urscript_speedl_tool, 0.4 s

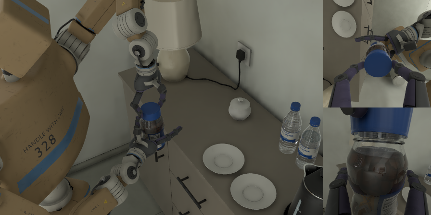R -69 914 993, 42 -1 91, 91 -4 -42, 126, tips 0 -79 145, 0 79 145. L -85 820 964, 1 100 -1, -79 0 -62, 57, tips 0 39 146, 0 -34 146. Camera 1103, -4 65 76, 100 6 0

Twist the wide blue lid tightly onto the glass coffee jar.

speedl(in_tool([0.000, 0.000, 0.000, 0.00, 0.00, 0.00]), a=5) # right
rq_move(0) # right
set_thumb([0.000, 0.003, 0.001]) # right
set_index([0.000, -0.002, 0.002]) # right
speedl(in_tool([-0.072, -0.160, 0.043, 0.01, 0.11, -0.35]), a=5) # left
rq_move(169) # left
set_thumb([0.000, 0.000, 0.000]) # left
set_index([0.000, 0.000, 0.000]) # left
